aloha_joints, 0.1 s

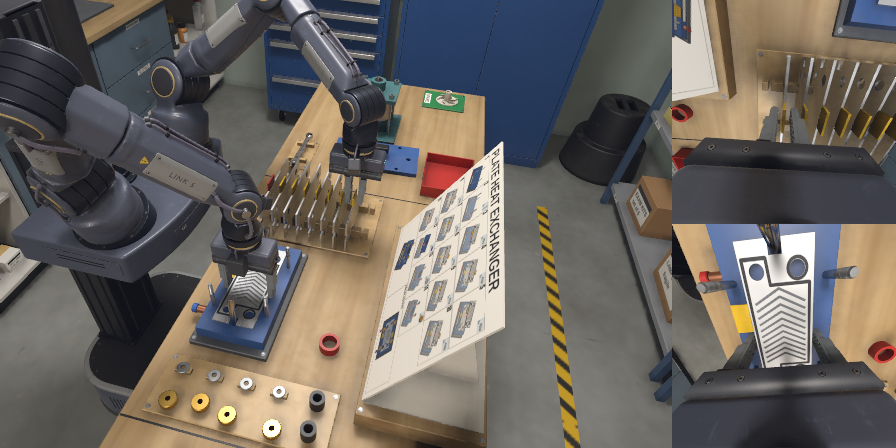R joints 18 29 23 119 -46 45 -52, 390 -215 48, 0 0 -100, 100 0 0, 79. L joints -12 51 15 76 -33 66 -51, 539 43 102, 0 -1 -100, -100 0 0, 16. Torso joints 482. Base. Camera 668 -753 756, -15 72 -67, 97 24 4
[-0.207, 0.882, 0.257, 1.335, -0.570, 1.152, -0.889, 0.15, 0.320, 0.504, 0.393, 2.077, -0.808, 0.782, -0.902, 0.72, 0.482, 0.000, 0.000, 0.000]

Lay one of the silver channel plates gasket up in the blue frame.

[-0.207, 0.882, 0.257, 1.334, -0.570, 1.153, -0.890, 0.15, 0.323, 0.506, 0.396, 2.072, -0.801, 0.790, -0.911, 0.63, 0.482, 0.000, 0.000, 0.000]
